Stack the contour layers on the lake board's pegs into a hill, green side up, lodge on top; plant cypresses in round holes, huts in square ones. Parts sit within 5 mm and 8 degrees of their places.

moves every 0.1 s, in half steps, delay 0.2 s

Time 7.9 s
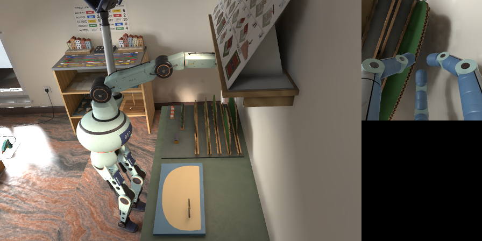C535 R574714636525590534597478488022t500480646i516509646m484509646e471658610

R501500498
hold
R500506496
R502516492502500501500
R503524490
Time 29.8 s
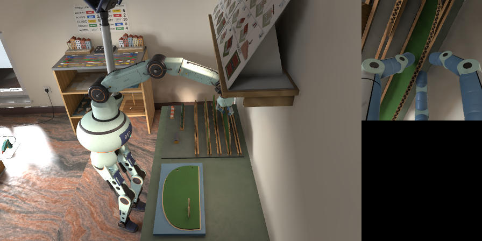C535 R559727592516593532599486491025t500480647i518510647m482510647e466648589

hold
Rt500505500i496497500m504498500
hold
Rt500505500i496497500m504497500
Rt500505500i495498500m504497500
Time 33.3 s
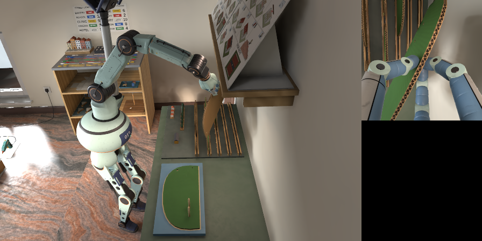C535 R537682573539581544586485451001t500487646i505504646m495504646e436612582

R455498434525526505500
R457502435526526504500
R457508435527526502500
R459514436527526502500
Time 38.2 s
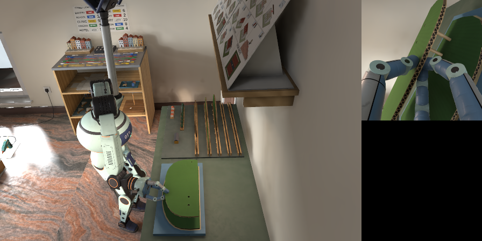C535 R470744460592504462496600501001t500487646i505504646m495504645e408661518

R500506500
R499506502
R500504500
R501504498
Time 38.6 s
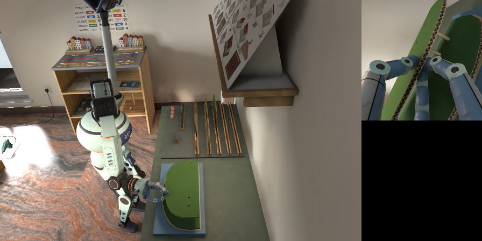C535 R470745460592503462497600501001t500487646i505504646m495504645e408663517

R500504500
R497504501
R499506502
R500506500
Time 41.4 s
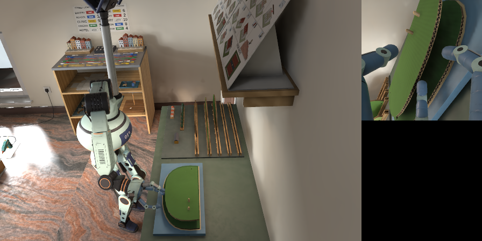C535 R462748460593527477473596504071t500455646i536521647m462522646e402656517

R518452490505486524500i501500500
R535464484504490516500
R549476476503494511500
R560484473500496507500
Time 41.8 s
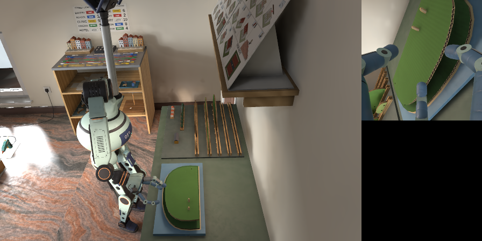C535 R464738459589545489456590505074t500455646i538523647m461522646e401644522

R563488472501496503500
R563490472501498503500
R563490472501500503500
R559492475499500502500
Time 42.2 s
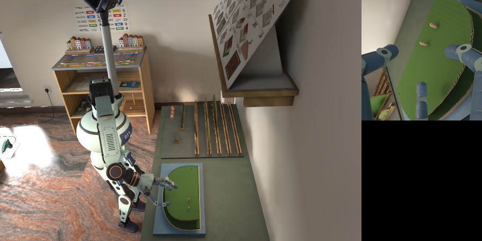C535 R477735453587549493451587504074t500455646i539522647m461523646e407647522

R558494476499498502500
R551502481
R539512488
R528520496
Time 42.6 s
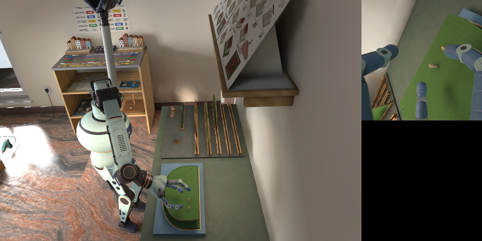C535 R490734448586551494449586504074t500455646i539522647m461522646e413654522

R522526499500502500500
R513532498
R505536499
R500538500
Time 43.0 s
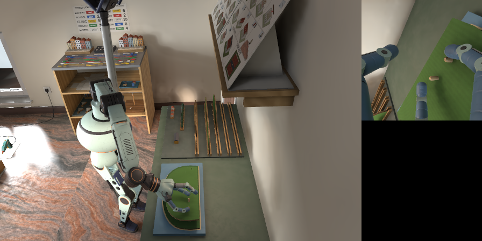C535 R496738446586551493449586504074t500455646i539522647m461522646e417660521

R500536500
R500536500
R500534500
R500526500
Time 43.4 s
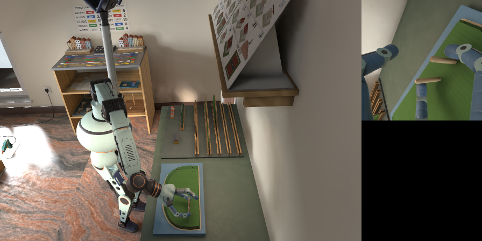C535 R496747446586551493449586504074t500455646i539522647m461523646e418667520

R500516500
R499508502
R500504500
R500502500
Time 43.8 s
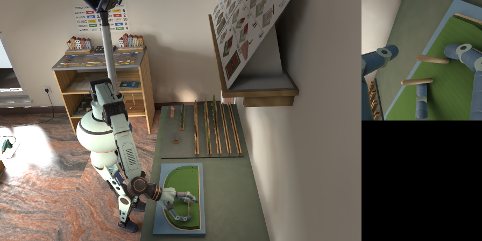C535 R496751446586551493449586504074t500455646i539521647m461523646e418671519

hold
R500498500i500502500
R500490500
R497476501
R493454500
R493436500500498500500
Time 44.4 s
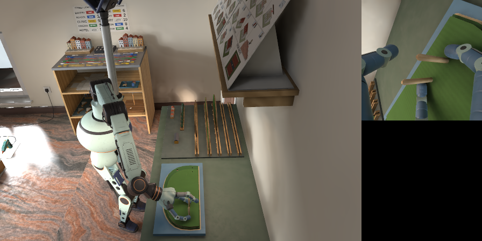C535 R496751446586551493449586504074t500455646i538522647m461522646e418670519

R494430506497494501500
R496436511493490500500t500506500i495497500m505497500
R500444523488482500500t500512500i490494500m510494500
R506454536487476499500t500512500i490494500m510494500
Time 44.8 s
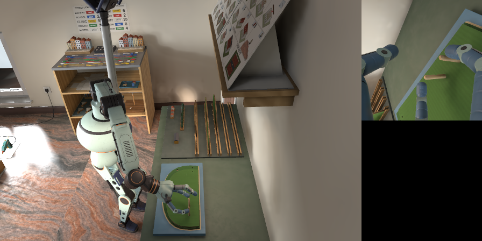C535 R494737447586551494449586501074t500455646i538523647m461522646e416658521

R514462548484472500500t500512500i490494500m510494500
R518468557481468500500t500511500i490494500m510494500
R521474563482468499500t500511500i490494500m510495500
R524480570482468499500t500504500i496497500m509495500
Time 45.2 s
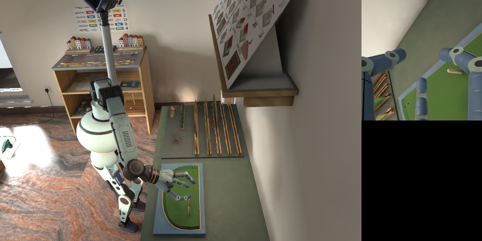C535 R496728455586551503450585485050t500468646i529517647m471517646e417652524

R526482574482466499500t500504500i495497500m504498500
R527484576484466500500t500501500i499499500m501500500
R528486579484468500500t500508497i490494496m507496496
R528486582481468500500t500501500i499499500m501499500
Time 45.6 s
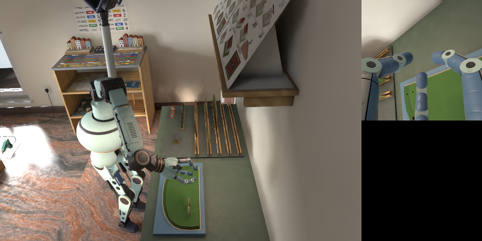C535 R501723470584551516458582461030t500477646i521512647m481511646e420645529

R528488586481466500500t500508497i489494495m510494495
R530488587484468500500t500513494i483490490m517490491
R530490587484468500500t500501500i497499499m502499500
R530490587484468500500t500493504i508505505m492504505
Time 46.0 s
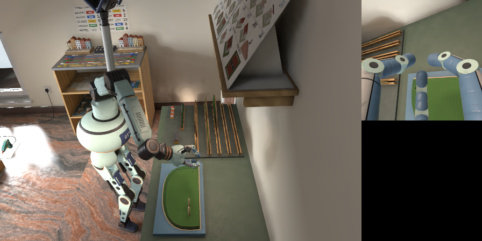C535 R507720489578555529470575441020t500482645i515509645m484509645e424638535

R530492590484466500500t500490505m489507506
R529492592482466499500
R530490594482466499500i503502501
R529492592484468500500
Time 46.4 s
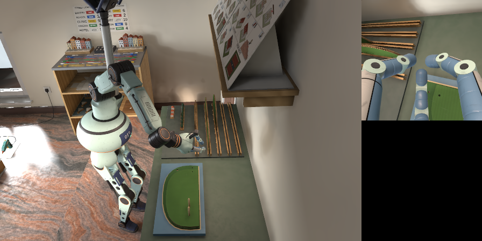C535 R514718509570559540486566426019t500481646i514509646m485508646e429632543

R529494592483468497500
R529494592483468497500
R527492595483468497500
R529492596483468497500
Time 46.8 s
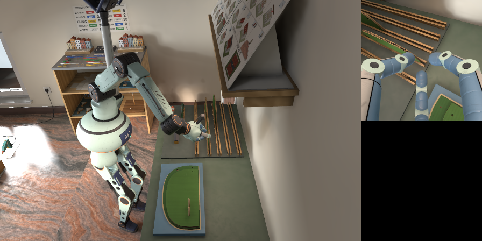C535 R520716530560564548507555417025t500480647i517510647m482510646e434627553

R527494595483468497500
R527496595483468497500
R527496595481468496500
R526496597481470496500
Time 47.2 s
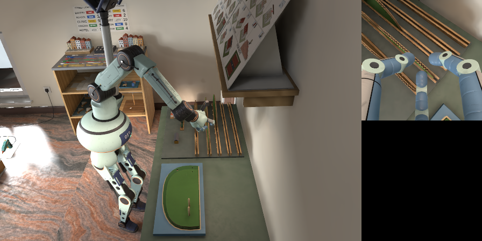C535 R526715551549570552529543415025t500480647i517510647m482510646e439623563

R526494597481470496500
R525494596481468496500
R524498593482468494500
R523498595484468495500
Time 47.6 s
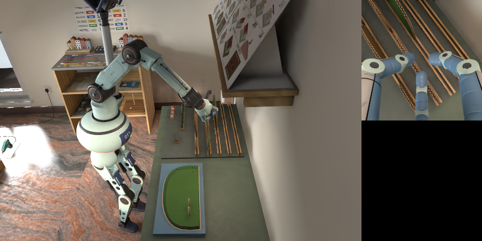C535 R532714572539576552550530419025t500480647i517510647m482510646e442620574

R521500594482470494500
R522500592482470494500
R521500591482468494500
R519504590482468494500
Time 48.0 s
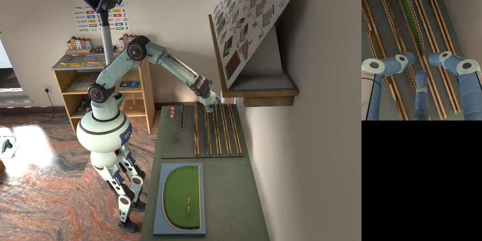C535 R538714596529583549572515432025t500480647i517510647m482510646e447620588

R518506587483470493500
R517506585482470492500
R515510581482470492500
R513514580482470492500
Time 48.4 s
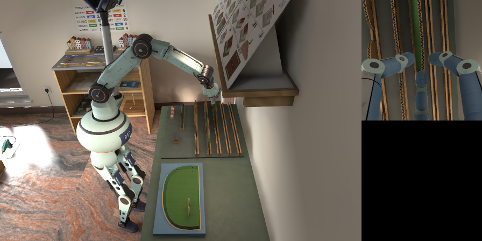C535 R542715615522588543586503450025t500480647i517510647m482510646e451622598

R515518574482470492500
R514520566482470492500
R510526554483472493500
R509528545484474495500
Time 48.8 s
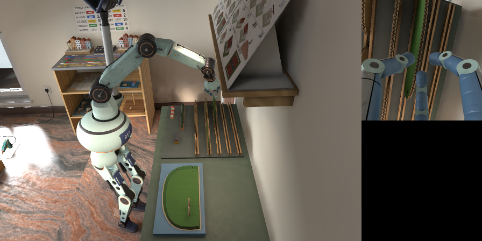C535 R545718630518592536595493469025t500480647i517510647m482510646e454625606

R505524531489480496500
R503516518493486496500
R500508507495494497500
hold
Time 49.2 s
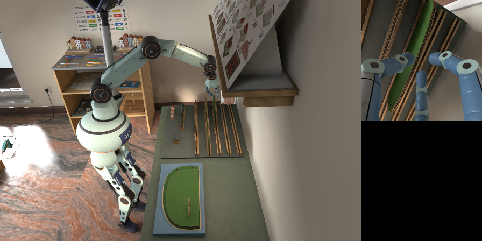C535 R547724640516595528599487489025t500480647i517510647m482510646e457630613

R500500500
hold
R500502500
R502508501502500501500
R504516500
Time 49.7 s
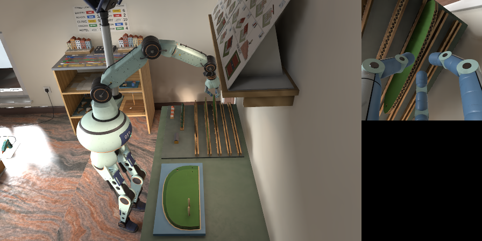C535 R547725641516595526599485492025t500480647i517510647m482510646e457631614

R505526499
R503530499502500501500
R500526500
R501520498
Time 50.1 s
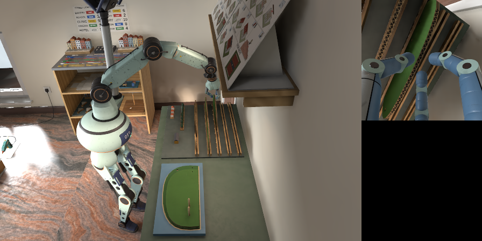C535 R547729641516595527599486492025t500480647i517510647m482510646e459633614

hold
R500502500
Rt500505500i495497500m504498500
hold
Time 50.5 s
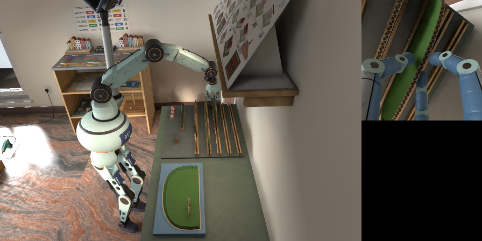C535 R548733641515595528599487492025t500480647i517510647m482510646e460635614

Rt500505500i495497500m504498500
Rt500505500i495497500m504497500
Rt500505500i495497500m504498500
Rt500506500i495497500m504497500
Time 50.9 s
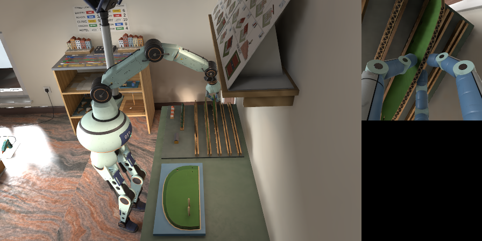C535 R547733641515595528599487492016t500484647i513508647m485509646e460635614

Rt500500499i494496499m505497500
Ri494495499m505497500
Ri494495498m506496499
Rm506496499
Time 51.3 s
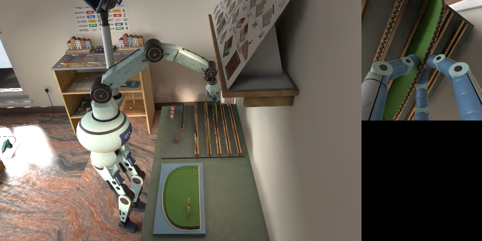C535 R547733641515595528599487492010t500487648i510507648m488507648e460635614

Rt500507497i492495495m507495496
Rt500518491i480488485m518489486
Rt500527484i470482473m528483475
Rt500528482i468481470m530482472
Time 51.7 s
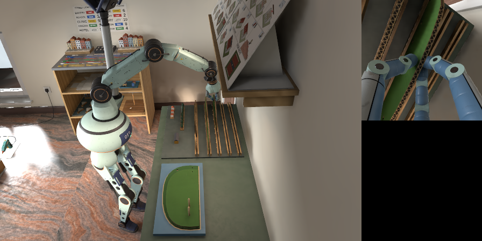C535 R547733641515595528599487492004t500485647i506504647m493504647e460635614

Rm530482472
Rt500526483
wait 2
R500492500
R500482500
R497462501499500497500
R493442500500500493500
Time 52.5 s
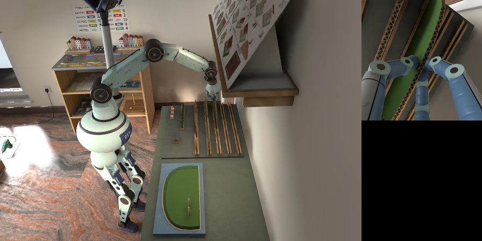C535 R547732641515595528599487492001t500488646i504504646m494505646e460635614

R486422501498500487500
R478410498499500486500
R475402495502504485500
R474404489504508486500
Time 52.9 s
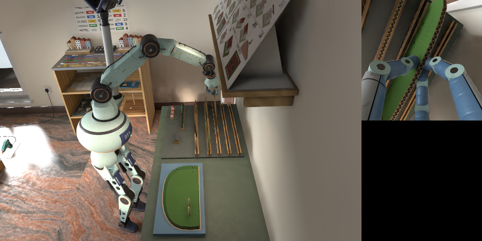C535 R546720641520594527598481492001t500488646i504504646m494504646e454627613

R474414473510514492500
R474422454517520499500
R472436437520524505500
R471446427521526508500
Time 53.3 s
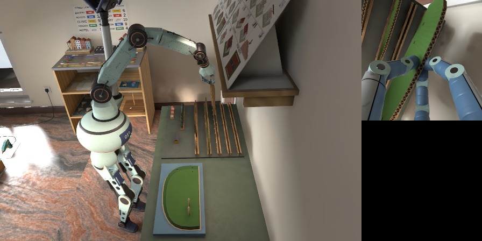C535 R541699638532590529595472485001t500488646i504504646m494504646e440612610

R470458422524528507500
R469470419524528507500
R468480416524528507500
R469486414524526507500
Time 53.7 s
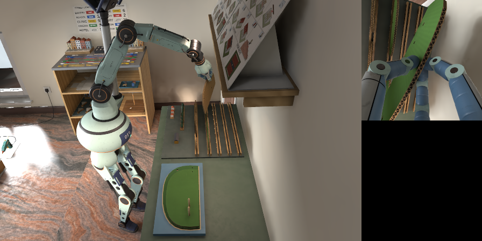C535 R534687623535586537590479462001t500488646i504504646m494504646e430605602

R469494412524526507500
R469500412525526505500
R470506413526526504500
R472510414524526503500
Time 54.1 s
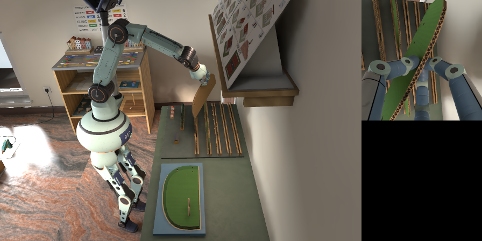C535 R527684604540580545581493442001t500488646i504504646m494504646e423601594

R473514412524526503500
R472518414524524503500
R471522411527526502500
R473522412525526501500
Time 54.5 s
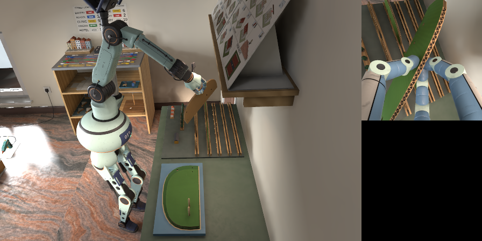C535 R521685585548571551568507427001t500488646i504504646m494504646e420601587

R472524414526526499500
R472524418526526499500
R471526415526526499500
R472526418524526498500
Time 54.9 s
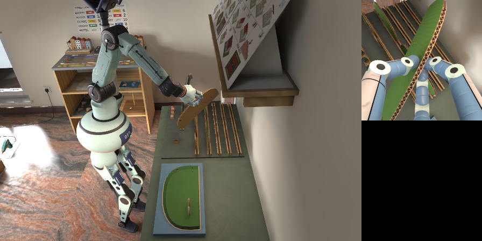C535 R515689566558561554552523418001t500488646i504504646m494504646e421604578

R471526420524526498500
R469528419524526498500
R469528419525526496500
R471530420525526496500
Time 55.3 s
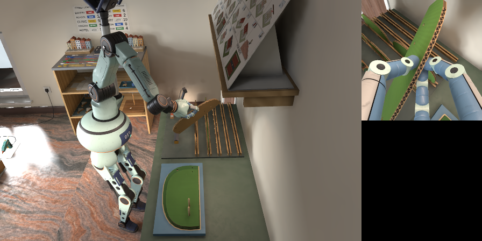C535 R508695548570549552536539415001t500488646i504504646m494504646e421609566

R471530420525528496500
R470530422524528495500
R468532421524528495500
R469532423524526495500
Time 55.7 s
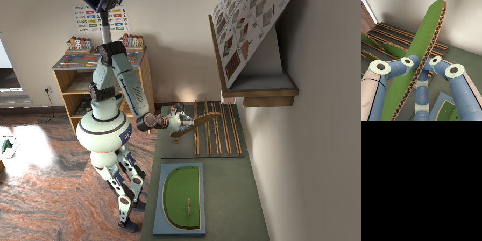C535 R502701530581538545520555419001t500488646i504504646m494504646e419615554

R470530424525526494500
R470530424525528494500
R469532426525528496500
R470532429524526495500
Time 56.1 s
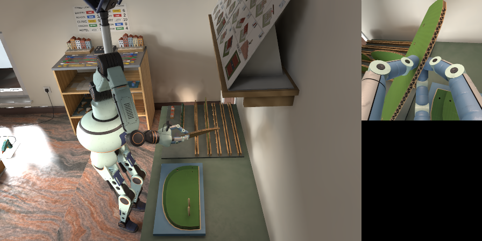C535 R495707512590527534507569427001t500488646i504504646m494504646e417624543

R470534429525526494500
R470534429525528494500
R471534432524528495500
R472534433524528495500
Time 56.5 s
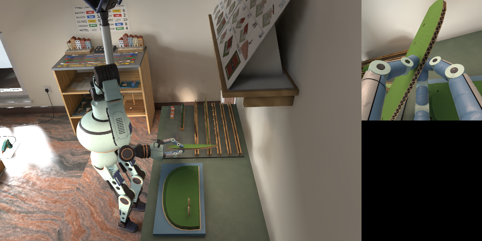C535 R488714495596518519497581442001t500488646i504504646m494504646e413633533

R473534435525528494500
R472536437525528494500
R475538441523528493500
R475540444525528494500
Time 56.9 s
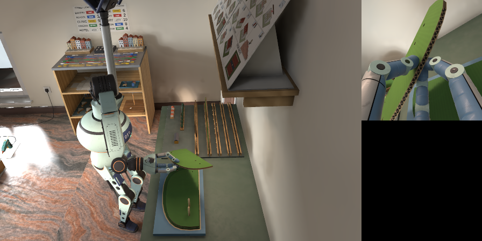C535 R481723478599511500490592462001t500488646i504504646m494504646e409644525

R478540447525528494500
R481540454525526494500
R483542462525526494500
R486540469522524494500
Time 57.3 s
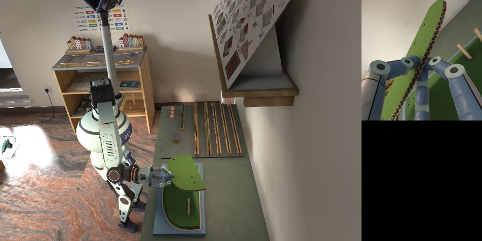C535 R476730467598508483489597480001t500488646i504504646m494504646e408650521

R492532479516518496500
R495520488510512499500
hold
R500502500
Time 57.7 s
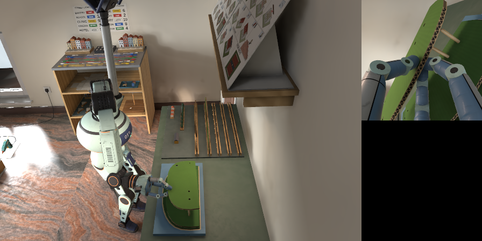C535 R473738459595507469491600497001t500488646i504504646m494504646e408657519

R500500500500502500500
R500500500
hold
hold
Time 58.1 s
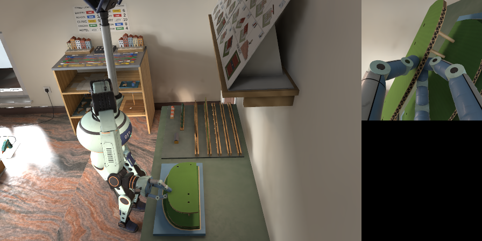C535 R473740458594508466491600500001t500488646i504504646m494504646e409657519

R500506500501500498500
R501512498
R501514498
R501516498
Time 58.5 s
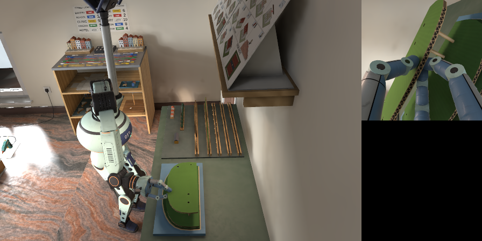C535 R473740459594508466492600500001t500488646i504504646m494504646e409657519

R500514500501502498500
R500508500
R501506498
R501506498
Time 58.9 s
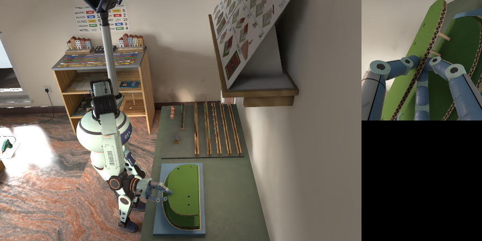C535 R473744458593507465493600501001t500488646i504504646m494504646e409661518

R499504502
R498504503
R500504500
R501506498
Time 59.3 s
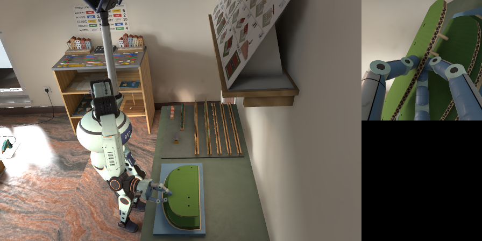C535 R473745458593507465493600501001t500488646i504504646m494504646e409662518

R500506500
R499504502
R499504502
R500506500
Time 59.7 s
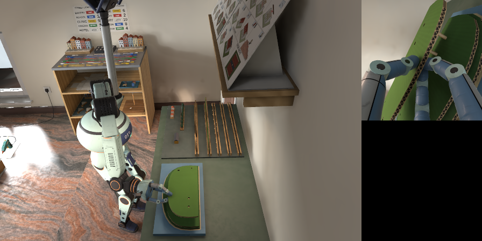C535 R473746458593507465493600501001t500488646i504504646m494504646e409663517

R501506498
R501506498
R500508500
R499508502
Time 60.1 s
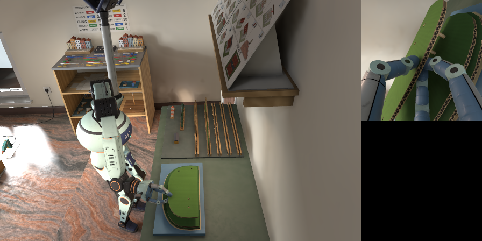C535 R473747458593507465493600501001t500488646i504504646m494504646e409664517

R500508500
R501508498
R501508498
R500508500
